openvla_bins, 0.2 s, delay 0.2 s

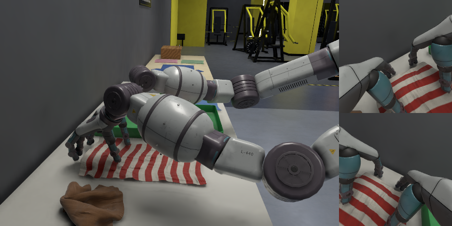R -218 97 1039, -2 99 12, -100 -2 0, 112, tips 21 -8 153, 30 124 155, 5 124 155. L -231 133 924, 0 87 50, 98 9 -17, 112, tips 21 8 153, 30 -124 155, 6 -124 155. Base. Camera 465, 2 -95 -32

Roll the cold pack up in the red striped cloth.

128 129 128 128 128 128 239 128 128 128 128 128 128 128 128 128 128 129 129 128 128 128 240 128 128 128 128 128 128 128 128 128 128 128 128
